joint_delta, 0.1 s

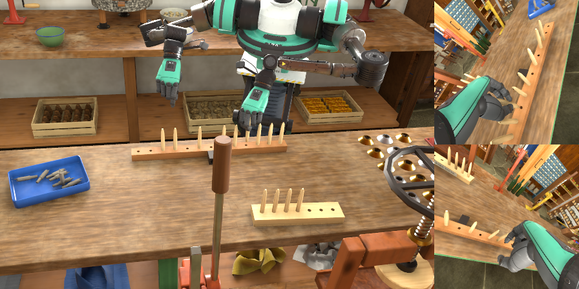R joints 37 65 -19 122 60 -80 30, 490 -277 179, 0 0 -100, 99 14 0, 19, tips 15 23 125, 15 70 125, 6 44 74, -10 41 66, -21 39 59. L joints 91 30 -91 115 51 -78 73, 458 -20 113, -5 2 -100, -96 26 5, 4, tips 16 -39 124, 22 -57 122, 3 -58 121, -10 -40 66, -21 -39 60. Torso joints 237. Base. Camera 1671 128 913, -79 -16 -59, -24 97 6

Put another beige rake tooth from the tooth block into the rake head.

R500500500500500500500499t500500500i500500500m500499500r500501500l500500500 L495499496498493503502496t500491497i500504499m501505498r500500500l500500500 B500500500
